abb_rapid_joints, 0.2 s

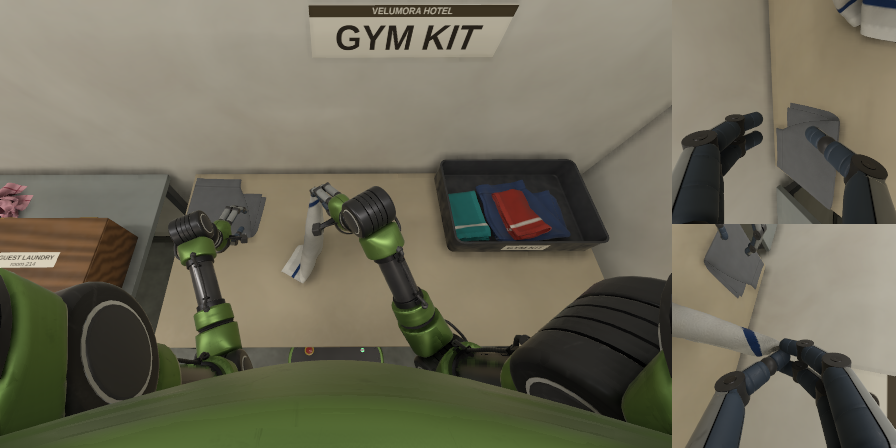R joints -32 -5 131 1 -101 -5, 476 42 418, 72 54 -43, 33 28 90, 0, tips 0 -2 144, 12 4 146, -12 -2 145. L joints 22 -10 108 8 -91 -34, 498 302 223, 74 -20 -64, -63 12 -77, 46, tips 0 32 145, 12 -31 147, -12 -31 147. Torso joints 844. Base. Head 0 64. Camera 94 1 1028, 44 0 -90, 0 -100 0
T_ROB_R: MoveAbsJ [-32.5,-5.3,131.1,0.8,-101.4,-4.5], vmax, fine, tool0;
T_ROB_R: g_MoveTo 0.0;
T_ROB_R: Set_thumb [0.0,-1.9,143.7];
T_ROB_R: Set_index [11.5,3.8,146.0];
T_ROB_R: Set_middle [-11.5,-2.4,144.8];
T_ROB_L: MoveAbsJ [21.7,-9.7,107.8,7.8,-90.9,-34.2], vmax, fine, tool0;
T_ROB_L: g_MoveTo 46.1;
T_ROB_L: Set_thumb [0.0,32.2,145.5];
T_ROB_L: Set_index [11.5,-31.3,146.8];
T_ROB_L: Set_middle [-11.5,-30.8,146.6];
Set_torso [843.8];
Set_base [0.0,0.0,0.0];
Set_head [-0.1,64.0];

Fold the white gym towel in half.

T_ROB_R: MoveAbsJ [-36.6,-2.7,130.6,-6.5,-100.6,6.3], vmax, fine, tool0;
T_ROB_R: Set_thumb [0.0,25.8,124.4];
T_ROB_R: Set_index [11.5,-20.3,131.7];
T_ROB_R: Set_middle [-11.5,-22.1,132.0];
T_ROB_L: g_MoveTo 46.2;
T_ROB_L: Set_thumb [0.0,32.3,145.4];
T_ROB_L: Set_index [11.5,-31.6,146.7];
T_ROB_L: Set_middle [-11.5,-30.8,146.5];
Set_base [0.0,-0.2,0.0];
